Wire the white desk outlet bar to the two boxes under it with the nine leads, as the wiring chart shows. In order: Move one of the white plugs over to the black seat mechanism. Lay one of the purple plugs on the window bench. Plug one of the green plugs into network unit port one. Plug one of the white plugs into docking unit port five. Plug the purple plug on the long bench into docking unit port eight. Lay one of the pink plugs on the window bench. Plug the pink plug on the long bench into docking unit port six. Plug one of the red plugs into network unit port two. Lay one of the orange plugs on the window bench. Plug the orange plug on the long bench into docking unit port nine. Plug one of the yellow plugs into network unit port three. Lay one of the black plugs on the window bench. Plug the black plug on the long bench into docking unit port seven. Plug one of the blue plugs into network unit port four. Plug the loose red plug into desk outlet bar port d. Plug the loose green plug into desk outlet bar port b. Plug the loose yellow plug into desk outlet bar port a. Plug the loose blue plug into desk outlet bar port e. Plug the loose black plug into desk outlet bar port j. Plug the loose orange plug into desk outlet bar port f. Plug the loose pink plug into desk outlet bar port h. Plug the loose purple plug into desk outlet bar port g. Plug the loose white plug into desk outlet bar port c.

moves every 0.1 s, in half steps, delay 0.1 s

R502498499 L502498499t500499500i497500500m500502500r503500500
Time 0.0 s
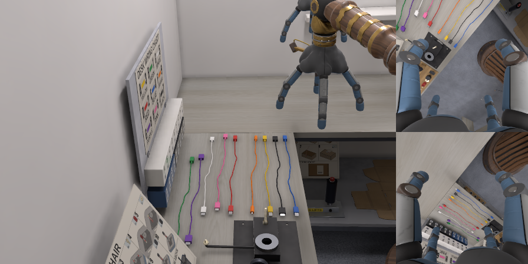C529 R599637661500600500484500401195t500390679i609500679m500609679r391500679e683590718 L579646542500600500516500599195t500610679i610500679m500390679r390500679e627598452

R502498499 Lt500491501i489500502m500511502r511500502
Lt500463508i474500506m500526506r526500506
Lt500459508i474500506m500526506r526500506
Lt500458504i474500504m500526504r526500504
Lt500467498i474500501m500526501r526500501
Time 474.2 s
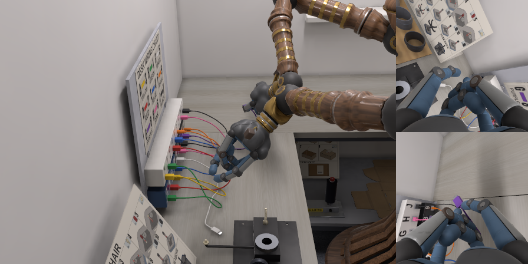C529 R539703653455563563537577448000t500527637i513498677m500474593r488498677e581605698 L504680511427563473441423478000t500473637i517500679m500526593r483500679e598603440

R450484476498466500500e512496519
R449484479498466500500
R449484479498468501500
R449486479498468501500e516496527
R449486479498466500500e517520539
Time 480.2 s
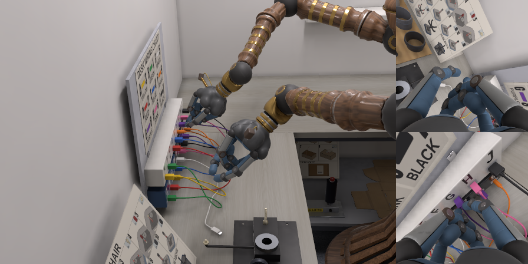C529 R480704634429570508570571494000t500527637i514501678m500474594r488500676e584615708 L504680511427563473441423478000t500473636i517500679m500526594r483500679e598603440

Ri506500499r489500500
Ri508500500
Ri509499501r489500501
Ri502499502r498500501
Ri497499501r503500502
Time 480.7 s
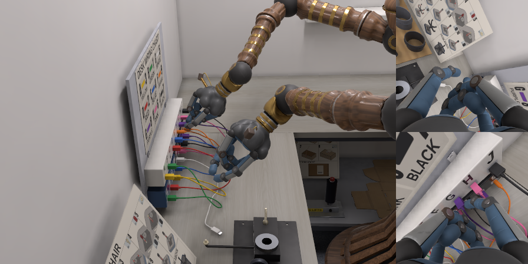C529 R480704634429570508570571495000t500527637i522501678m500474594r477500676e584615709 L504680511427563473441423478000t500473637i517500679m500526593r483500679e598603440

Ri496500501r507500501
Rm500501515r505500501
Ri498500500r503500501
hold
hold
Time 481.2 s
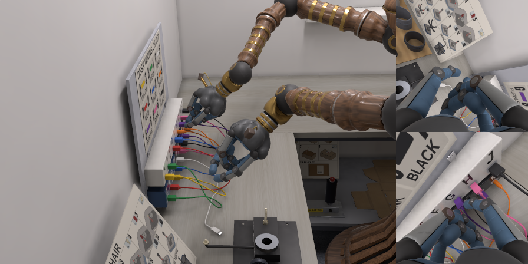C529 R480704634429570508570571495000t500527637i518500679m500474594r482500678e584615709 L504680511427563473441423478000t500473636i517500679m500526594r483500679e598603440

R512482501i498499500 L501498504500496500500
R525464500 L501500506500490498500
R543454502500502500500 L500504510501482494500
R562452509i501500500 L497506512504474493500
R571452530500506502500i501500500e537452527 L494508515504468493500
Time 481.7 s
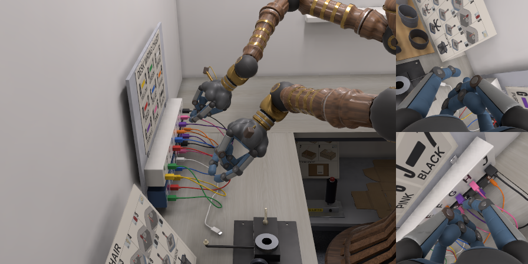C529 R488695634429570508570571494000t500527637i516500679m500474593r483500678e589608712 L503681512433566466442425469000t500473637i517500679m500526593r483500679e591604445

R574458551500512502500e544480548 L494508515504466493500
R565466571500516502500e548510563 L496508516504466491500
R552476589501518502500e551508560 L496508516504466491500
R542480597501518504500e554494550 L494510515506466493500
R536482595501520504500e553488546 L493510513508466494500
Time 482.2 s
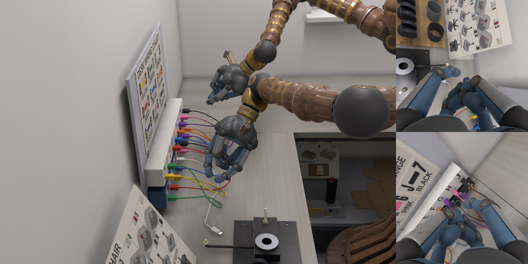C529 R504687654428568518566574485000t500527636i517500679m500474593r483500678e604604727 L502685516452573451450432447000t500473637i517500679m500526594r483500679e576609457

R536482595501520504500e554488542 L495508511508466494500
R536484595501520504500e554496542 L495510511506466493500e462502546
R536484595501520504500e555528553 L495510513508468494500e467484550
R535484593501520504500e556532551 L493508513507468496500e471492542
R534484591501518504500 L495510511509466496500e474498539
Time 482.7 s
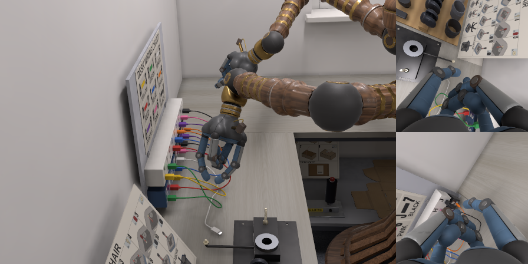C529 R514683681430565531559576473000t500527637i517500679m500474593r483500678e620606740 L501688519473579445466439429000t500473637i517500679m500526593r483500679e568609468

R530484579501516502500 L494510509509466496500e476494539
R523488557501512502500 L494508509509466498500e477500536
R514492534501508502500 L494510509509468498500e479516526
R506496516 L494512507511468498500e484506525
L494510507511466498500e485496529
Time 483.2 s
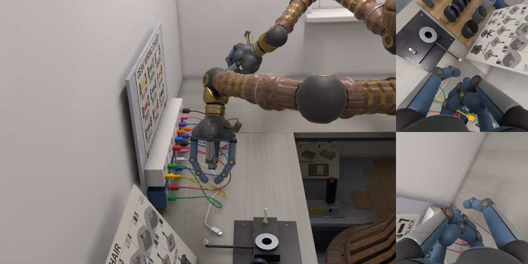C529 R519680695432563538555578469000t500527636i517500679m500474593r483500678e630604745 L500692522494584446489446416000t500473637i517500679m500526593r483500679e563609475

L494508507510466500500e486504523
L496510507510468500500e486518515
L496510507510468500500
L496512507510466502500
L497522505510466502500
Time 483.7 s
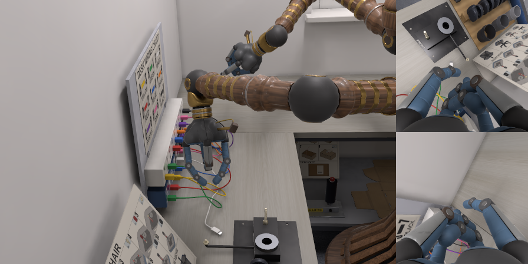C529 R519680695432563538555578469000t500527637i517500679m500474593r483500678e630604745 L498695525511589456520455413000t500473636i517500679m500526593r483500679e560612479

L497534505510466502500
L497552505507468504500e488542507
L497568503503472503500e487544511
L500576500502476500500e487550511
L500578500502482500500
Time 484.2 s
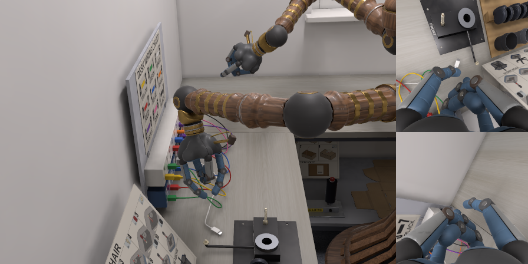C529 R519680695432563538555578469000t500527636i517500679m500474593r483500678e630604745 L497710526520591464543459419000t500473637i517500679m500526593r483500679e557623480

L502576499501486502500
L502568499500486502500
L502548499500490502500
L502530500500494500500e495516511
L502512500e496510509
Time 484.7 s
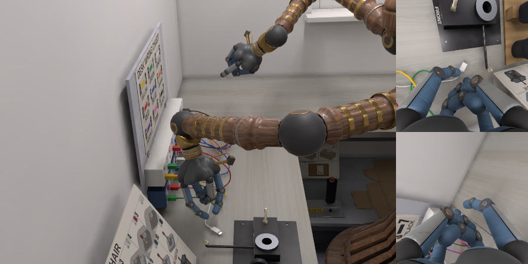C529 R519680695432563538555578469000t500527636i517500679m500474593r483500678e630604745 L498727526524591466551459425000t500473636i517500679m500526593r483500679e556634481

Le496508507
L502498499
hold
hold
hold
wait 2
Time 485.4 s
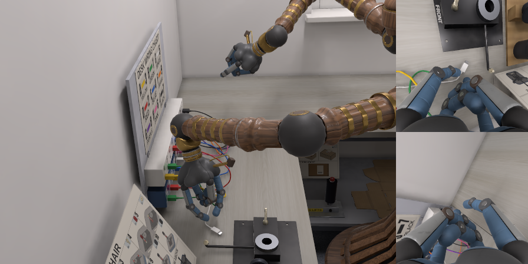C529 R519680695432563538555578469000t500527637i517500679m500474593r483500678e630604745 L498727526524591466551459425000t500473637i517500679m500526593r483500679e556634481

hold
R502498499 L500500498
L499500498
hold
hold
R502498499
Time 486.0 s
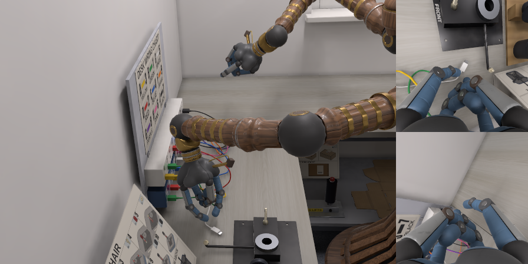C529 R519680695432563538555578469000t500527636i517500679m500474593r483500678e630604745 L497727525524591466551459425000t500473637i517500679m500526593r483500679e556634481

Li505500500r495500500
hold
hold
hold
hold
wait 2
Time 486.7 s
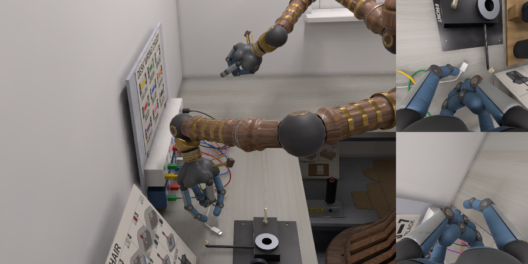C529 R519680695432563538555578469000t500527636i517500679m500474593r483500678e630604745 L497727525524591466551459425000t500473637i522500679m500526593r478500679e556634481

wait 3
L509508490498500500500
L515520481496500499500
L518532478495498497500
L516538477495498497500
L510534486e496520507
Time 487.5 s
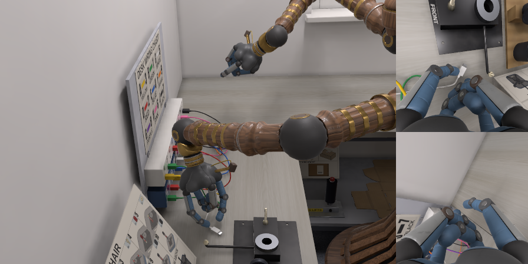C529 R519680695432563538555578469000t500527636i517500679m500474593r483500678e630604745 L500733522525590464551456426000t500473636i522500679m500526594r478500679e556638480

L503522495e496510509
L502508500
hold
Li502498501r499498501
hold
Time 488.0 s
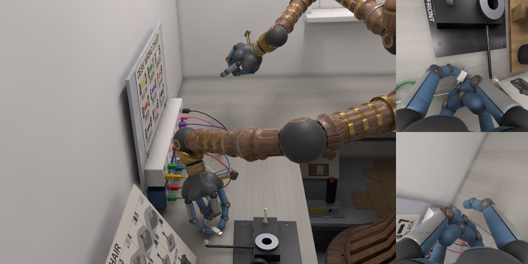C529 R519680695432563538555578469000t500527637i517500679m500474593r483500678e630604745 L500736521525589463551455427000t500473637i522501679m500526593r478501679e556638480

Li489498499r511498499
Li482499492r518499492
Li484499492r516499492
Li491498494r509498494
L502502499r509497495
Li492498496r508497496
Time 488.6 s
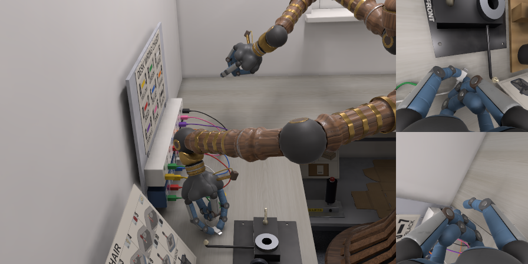C529 R519680695432563538555578469000t500527636i517500679m500474593r483500678e630604745 L500737520526589463551455427000t500473637i516500677m500526593r484500677e556639480

hold
hold
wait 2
Li478500486r522500486
hold
Lr521500486
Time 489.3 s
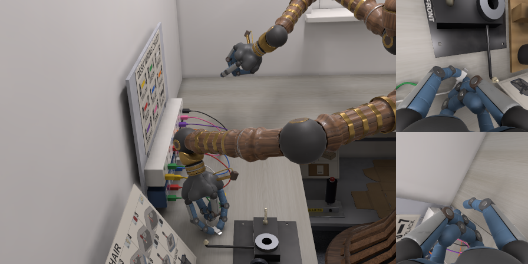C529 R519680695432563538555578469000t500527636i517500679m500474593r483500678e630604745 L500737520526589463551455427000t500473637i516501677m500526594r485500677e556639480

Li479499486
hold
Li479498487
hold
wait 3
L508486502
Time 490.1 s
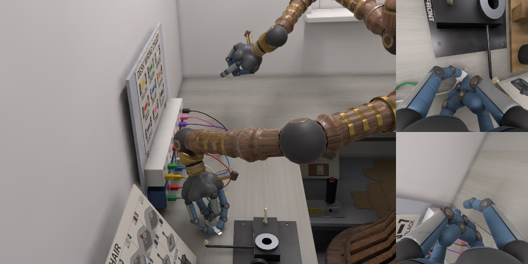C529 R519680695432563538555578469000t500527637i517500679m500474593r483500678e630604745 L500737520526589463551455427000t500473637i516501677m500526594r485500677e556639480

L513472507
L526466521500502500500
L541470535
L556476549500504498500e496488507
L566480557500504498500e496488509
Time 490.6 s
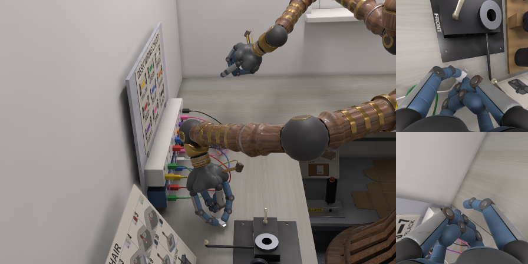C529 R519680695432563538555578469000t500527636i517500679m500474593r483500678e630604745 L507730526525589463550455426000t500473637i516500677m500526594r485499677e557634479

L571484565500504500500e492490517
L574490569500504500500
L573494571500506498500
L569498572500506498500
L563500571500504498500e482508539
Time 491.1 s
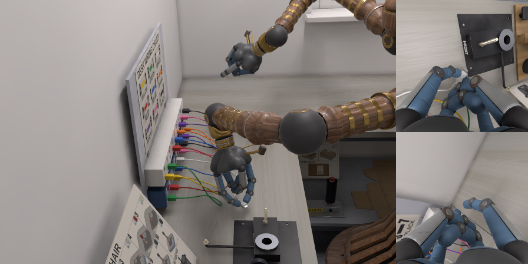C529 R519680695432563538555578469000t500527636i517500679m500474593r483500678e630604745 L526727544522589461546455424000t500473637i516500677m500526594r485499676e555633483

L560502568500504498500e481508543
L558502566e480514547
L556504565500502498500e481518545
L553510560500504498500e483520545
L549516553502504499500e485518544
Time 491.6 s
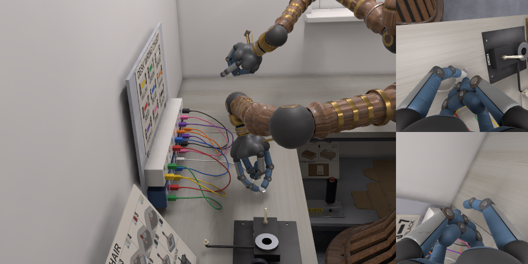C529 R519680695432563538555578469000t500527637i517500679m500474593r483500678e630604745 L542729563522589460543455422000t500473637i516500677m500526594r485499676e550636495

L534522537502502500500e490518531
L520528521
L510526509
L502516500
L500508498
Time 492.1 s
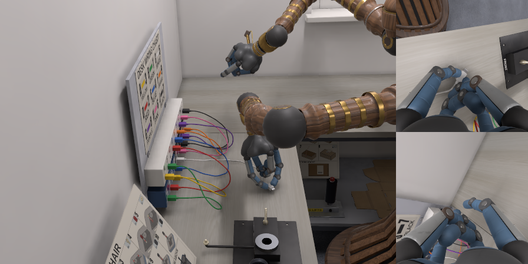C529 R519680695432563538555578469000t500527636i517500679m500474593r483500678e630604745 L549735571521589460542455421000t500474637i516500677m500526594r485499676e549640500

hold
hold
hold
Li509500500r489500500
Li511500500
Li511500500r489500500
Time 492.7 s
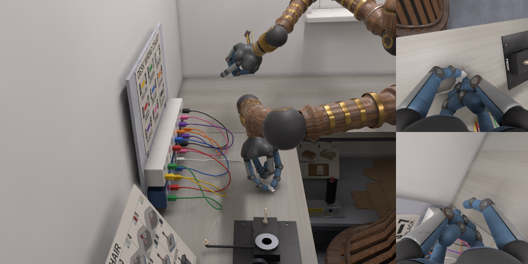C529 R519680695432563538555578469000t500527637i517500679m500474593r483500678e630604745 L548736571521589460542455421000t500473637i518500676m500526594r482499675e549641500

Li506500501r493500501
Li498500502r501501502
Li495500502r505501502
Li494500501
Lr504500501
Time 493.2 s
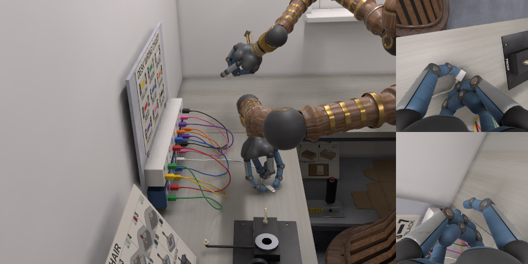C529 R519680695432563538555578469000t500527636i517500679m500474593r483500678e630604745 L548736571521589460542455421000t500473637i523500679m500526594r477500678e549641500

hold
hold
L500482502497500497500r501500500
L496468507493498496500
L487472519483494492500e484474564
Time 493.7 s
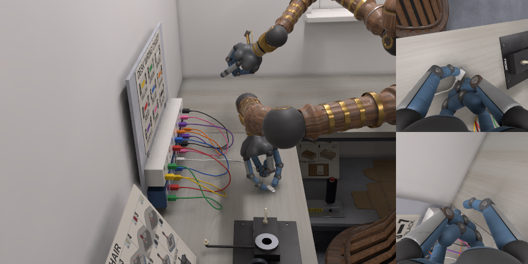C529 R519680695432563538555578469000t500527636i517500679m500474593r483500678e630604745 L548732571523588458542452423000t500473637i520500679m500526593r480500679e548639502

L480482532475488486500e480470606
L474486539471486483500e482468632
L475490537472488481500e489478629
L481488528479490487500e496492600
L490492516487494493500e499496570
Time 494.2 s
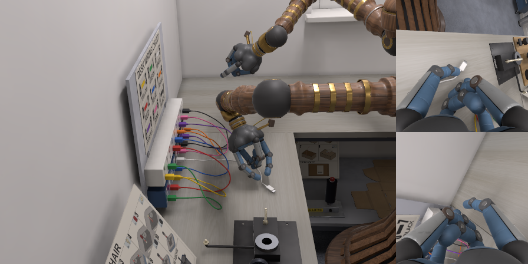C529 R519680695432563538555578469000t500527636i517500679m500474593r483500678e630604745 L542728581541571442541430442000t500473637i520500679m500526594r480500679e545632531

L497500503495498497500
L500496500498500500500
hold
L502500499
hold
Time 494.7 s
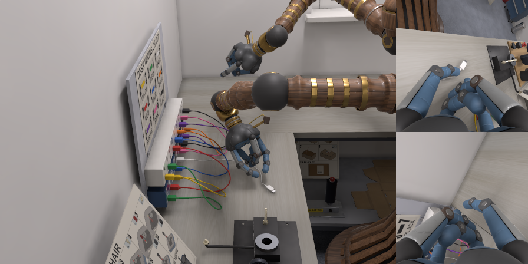C529 R519680695432563538555578469000t500527636i517500679m500474593r483500678e630604745 L542728581542569441540427444000t500473636i520500679m500526593r480500679e545632535

hold
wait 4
L501500496
hold
hold
hold
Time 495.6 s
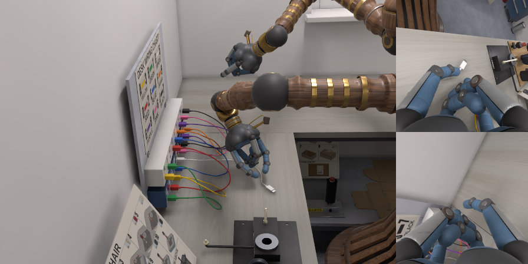C529 R519680695432563538555578469000t500527636i517500679m500474593r483500678e630604745 L542728581542569441540427444000t500473636i520500679m500526593r480500679e545632535

Li497500500r503500500
hold
hold
Lr501500500
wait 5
L506506491
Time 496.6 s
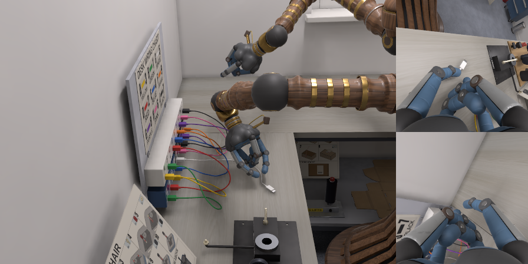C529 R519680695432563538555578469000t500527636i517500679m500474593r483500678e630604745 L542728581542569441540427444000t500473636i517500679m500526593r483500679e545632535

L512516484500498500500
L515524479
L516528477
L513528482
L509524490
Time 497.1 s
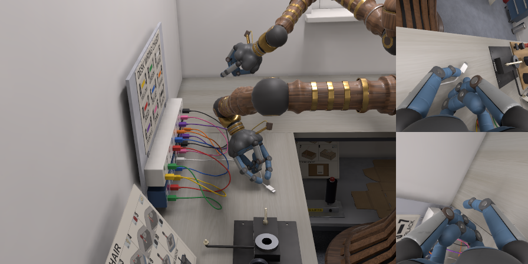C529 R519680695432563538555578469000t500527637i517500679m500474593r483500678e630604745 L545734577543568441540427445000t500473637i517500679m500526593r483500679e545635531

L506518491
L506514491e499506504
L505514495
L503516497i501498501r498497501
L503516497i503494502r497493501
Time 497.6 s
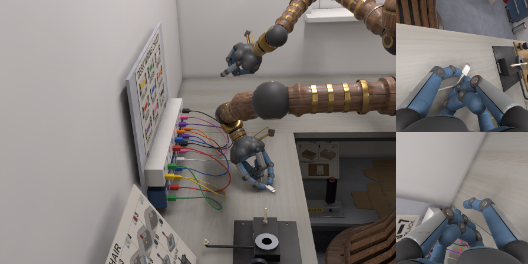C529 R519680695432563538555578469000t500527636i517500679m500474593r483500678e630604745 L546738576543568441540427445000t500473636i515504677m500526594r484504678e545637532

Li505489503r495488502
Li507483504r493482503
Li509482505r492482504
Li490486498r511486497
L501514496i478490485r522489485
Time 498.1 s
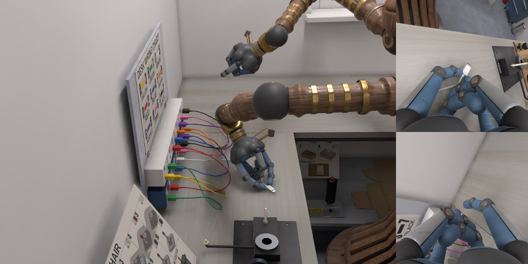C529 R519680695432563538555578469000t500527637i517500679m500474593r483500678e630604745 L546738576543568440540426445000t500473637i514503678m500526594r484503678e545637532

Li479490485r521490485
Li482490486r517490487
hold
hold
hold
hold
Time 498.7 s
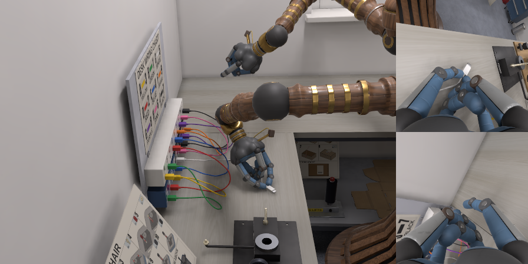C529 R519680695432563538555578469000t500527637i517500679m500474593r483500678e630604745 L546738575543568440540426445000t500473637i511503676m500526594r488503675e545638532

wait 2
L503510497
L503508495
L504502491
L507496489
L509494490
L507492489i481496487r518496488
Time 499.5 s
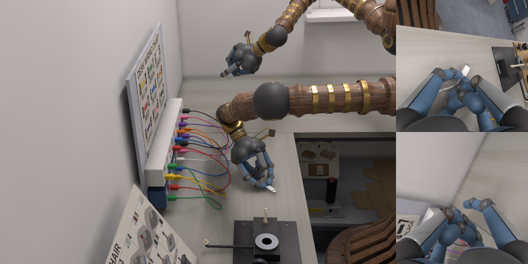C529 R519680695432563538555578469000t500527636i517500679m500474593r483500678e630604745 L547737574543568441540427445000t500473637i511497676m500526594r488496675e545636529

L504488493i481500487r518500488
L499482498500504500500
L491466504500512500500i481500487
L484454508500520500500i480498486e501470521
L477448509500524500500i480496486e502464527
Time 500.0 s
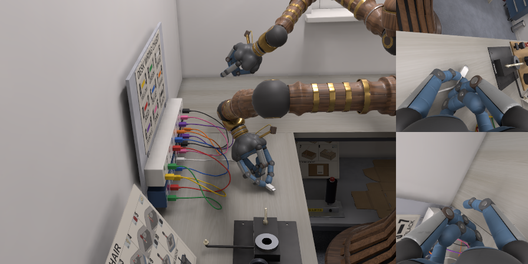C529 R519680695432563538555578469000t500527637i517500679m500474593r483500678e630604745 L545731574539569439537427442000t500473637i511494676m500526594r488494675e545631530

L475450508500528500500e503466532
L476460505498530500500e504472526
L479466503498530500500e506462534
L480474499500530500500e508452533
L482476500500530500500e508460525
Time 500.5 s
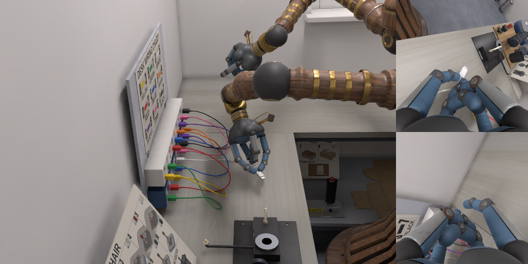C529 R519680695432563538555578469000t500527636i517500679m500474593r483500678e630604745 L537719576520568430518427434000t500473637i511491675m500526594r488493675e546619537

L482476500500528502500e506474518
L482478500500528502500e505478512
L480478497500528500500
L482478498500528500500i484500488r516498489
L482478498500528502500i483498487r517496487
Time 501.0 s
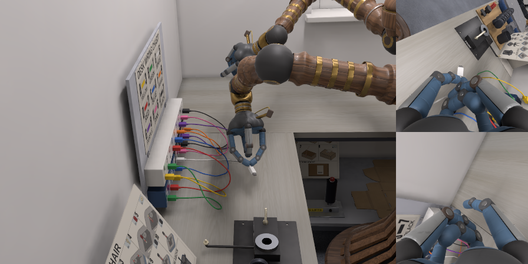C529 R519680695432563538555578469000t500527636i517500679m500474593r483500678e630604745 L531713576500568427500427432000t500474637i506488672m500526594r492495673e548611539

L482478498500528502500i482497486r518495486
L482478498498528500500i482498485
L482478498498528500500i481499485r519498485
L482478498500528500500i481500485r519499485
L482478498500528500500
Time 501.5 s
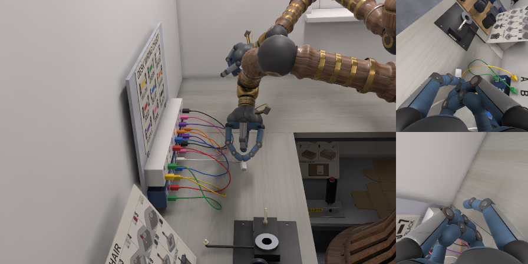C529 R519680695432563538555578469000t500527637i517500679m500474593r483500678e630604745 L525708576482567428484426435000t500473637i506481671m500526593r492488672e550605537

L482476498500528502500
L482478498500528502500
L481478495500528500500
L481478495500530500500
L478478497502532500500
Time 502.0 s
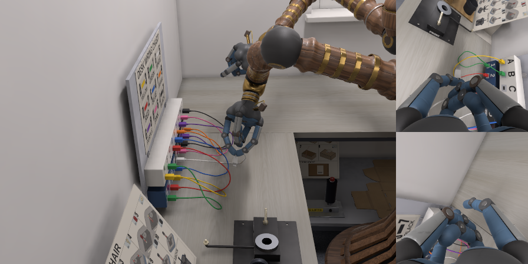C529 R519680695432563538555578469000t500527636i517500679m500474593r483500678e630604745 L518701576462567437465426443000t500473637i506480671m500526594r492487672e552598532

L476476496501534502500e505486462
L477478494500536502500e501498453
L475484494500536500500e498512440
L477488494500534500500e501510445
L479490495500532502500e501514447
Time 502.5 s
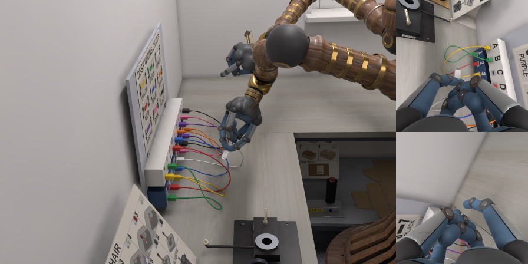C529 R519680695432563538555578469000t500527637i517500679m500474593r483500678e630604745 L511697576445567451450426455000t500473637i506480671m500526594r492487672e553596519

L478490497500532502500e499520444
L479494495500530502500e500526442
L479494493501528502500e503528439
L481494493502528500500e508520442
L479494493500528500500e509516445
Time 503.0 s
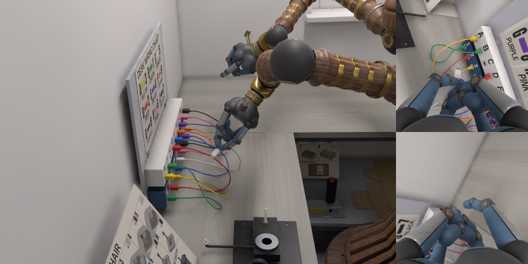C529 R519680695432563538555578469000t500527636i517500679m500474593r483500678e630604745 L504695576433567468440425471000t500473637i506480671m500526594r492487672e554601503

L481494495500528502500e508526440
L479494495501528502500e512518441
L479494495502528500500
L479492493500530500500
L479492493501530502500
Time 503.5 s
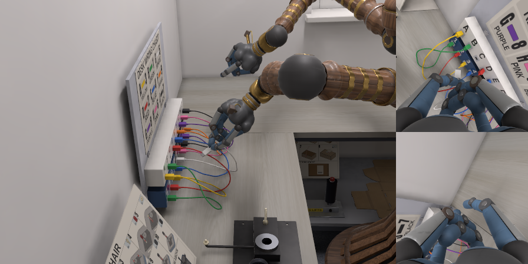C529 R519680695432563538555578469000t500527637i517500679m500474593r483500678e630604745 L498694576427567487434425488000t500473637i506480671m500526594r492487672e558603489

L477496494501528502500
L476502496502526500500
L474508496502520500500
L472514497500514500500
L473522500500508500500
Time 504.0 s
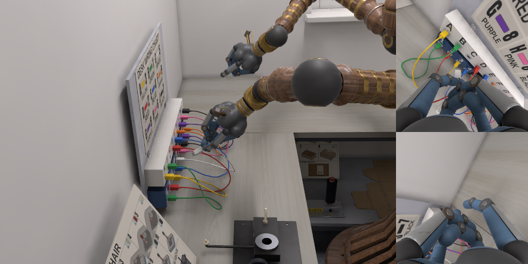C529 R519680695432563538555578469000t500527636i517500679m500474593r483500678e630604745 L491694575425566504434425503000t500473637i506480671m500526594r492487672e562603480

L475526500502504500500
L475528500
L477528501
L479524501
L484520500
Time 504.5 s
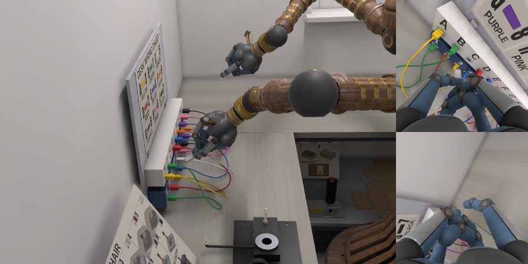C529 R519680695432563538555578469000t500527637i517500679m500474593r483500678e630604745 L483702576425566506434425505000t500474637i506480671m500526594r492487672e560610481

L488512499
L494506501
L498502500
hold
hold
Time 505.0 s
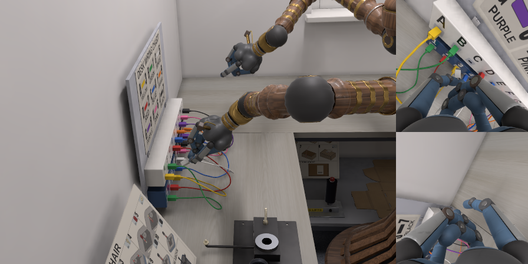C529 R519680695432563538555578469000t500527637i517500679m500474593r483500678e630604745 L480705576425566506434425505000t500473637i506480671m500526594r492487672e559612481

hold
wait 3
L509498498
L515496497
L528494496
L540494495500498500500
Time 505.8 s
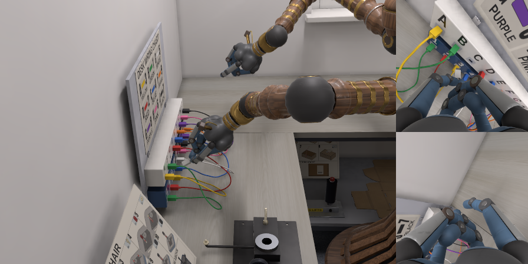C529 R519680695432563538555578469000t500527636i517500679m500474593r483500678e630604745 L482704576425566506434425505000t500473637i506480671m500526594r492487672e559612480

L553496494500492500500e499494504
L564498493499486498500e495494513
L570500492499478498500e488502524
L572502491499472498500e482510533
L572504491499468498500e476514537
